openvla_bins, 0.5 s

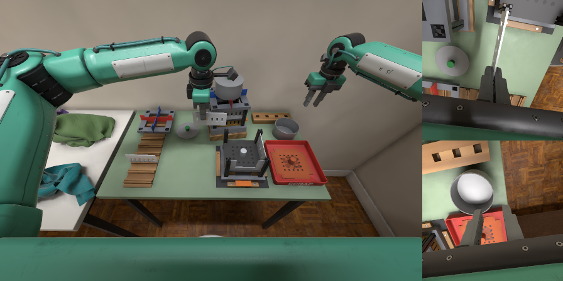R 413 -155 635, 0 63 77, 100 1 -1, 30. L -28 -89 542, 0 64 77, -2 77 -64, 1. Base. Head 0 50. Camera 576, 0 -64 -77

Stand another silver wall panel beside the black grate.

128 128 128 128 128 128 69 212 124 113 128 128 128 0 128 128 128 128 128
